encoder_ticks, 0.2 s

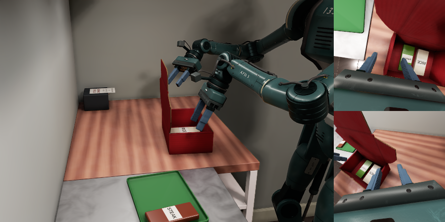R joints 35 49 -35 99 73 -49 -18, 572 -206 167, 59 56 -59, 68 -73 -1, 44. L joints 59 27 -72 102 39 -90 73, 514 91 113, 44 3 -90, 10 -99 1, 66. Torso joints 491. Base. Camera 655 1067 508, -4 -94 -34, -100 4 0
2441,2604,1654,3173,2880,1491,1849,44,2722,2358,1234,3209,2495,1022,2875,66,491,0,0,2048

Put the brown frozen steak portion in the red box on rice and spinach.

2441,2604,1653,3174,2878,1491,1850,44,2699,2467,1258,3268,2515,1051,2848,66,491,0,0,2048
